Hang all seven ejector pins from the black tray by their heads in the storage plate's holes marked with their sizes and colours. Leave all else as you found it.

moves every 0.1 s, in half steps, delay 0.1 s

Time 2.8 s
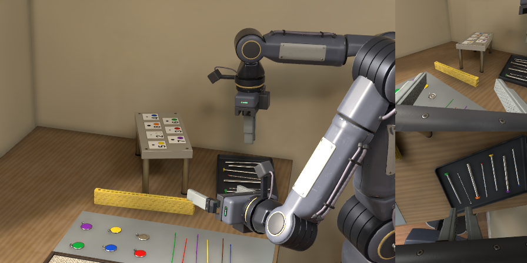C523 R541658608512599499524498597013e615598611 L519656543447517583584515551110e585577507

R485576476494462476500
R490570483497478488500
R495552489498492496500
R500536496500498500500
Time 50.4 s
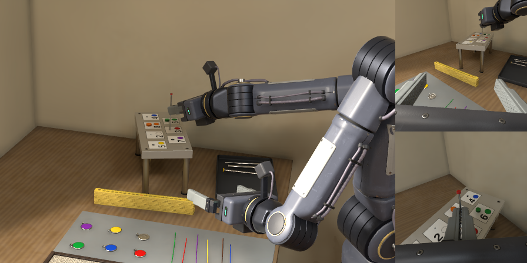C523 R494648631431537562567500574002e607607572 L519656543447517583585515551110e585577507

R503510501
R504508500
R504510500
R503510501
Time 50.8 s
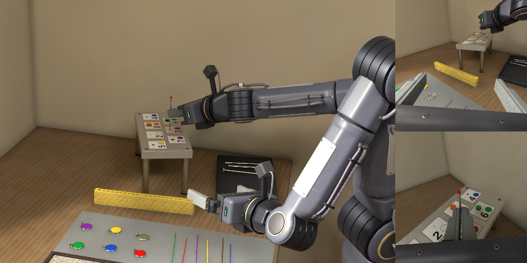C523 R494650631431537563567500574002e606608570 L519656543447517583585515551110e585577507

R503510501
R503510501
R503510501
R503510501
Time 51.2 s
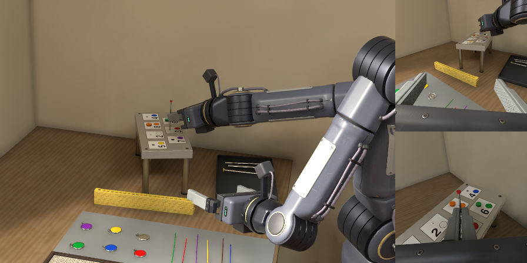C523 R494652631431537562567500574002e606610569 L519656543447517583585515551110e585577507

R503510501
R503510501
R503510501
R503510501
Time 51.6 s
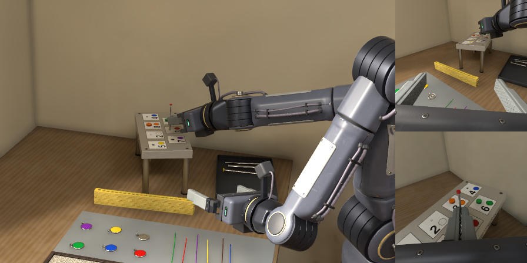C523 R494655631431537563567500574001e605611568 L519656543447517583585515551110e585577507

R503510501
R503510501
R503510501
R503506501
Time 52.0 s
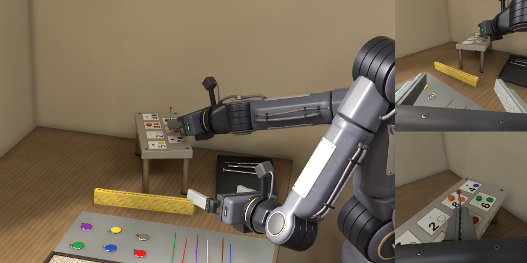C523 R494657631431537562567500574002e604612567 L519656543447517583585515551110e585577507

hold
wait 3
R503496501500500500511
hold
hold
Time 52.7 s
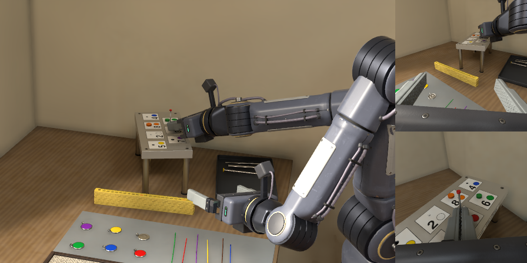C523 R494658631431537562567500574002e604613567 L519656543447517583585515551110e585577507

hold
hold
hold
hold
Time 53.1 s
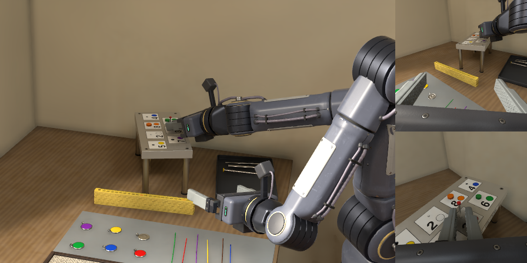C523 R494658631431537563567500574013e604613567 L519656543447517583585515551110e585577507

hold
hold
R512488492
R523474488499500498500
